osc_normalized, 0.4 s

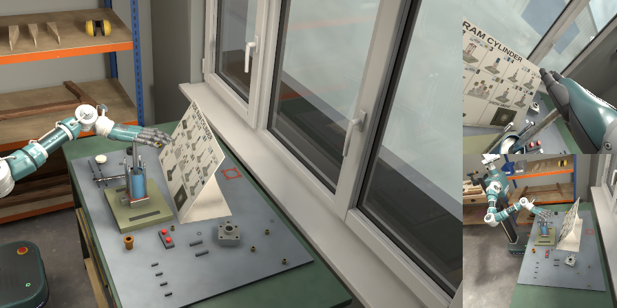R 594 -437 1036, 41 -23 -88, 77 -43 47, 29, tips 56 104 74, 27 143 97, 4 154 102, -17 145 97, -40 123 85. Base. Camera 236 -1711 1920, 39 73 -56, 90 -44 6

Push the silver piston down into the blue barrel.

[0.002, -0.001, -0.059, 0.009, -0.008, 0.000, 0.39, 0.000, 0.000, 0.000, 0.000, 0.000, 0.000, 0.000, 0.000, 0.000, 0.000, 0.000, 0.000, 0.000, 0.000, 0.000, 0.000, 0.000, 0.000]
